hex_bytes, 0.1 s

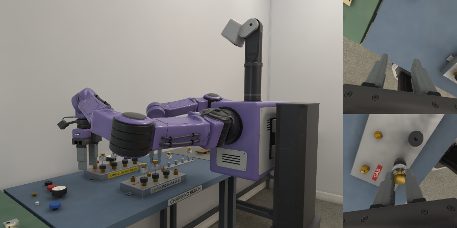R -69 274 1103, 0 100 0, 100 0 -3, 23. L -279 222 839, 0 100 1, 32 -1 95, 45. Base. Camera 405, 0 6 100, 100 0 0

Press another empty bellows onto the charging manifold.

8008008008008008008D1800800800800800800842800800800
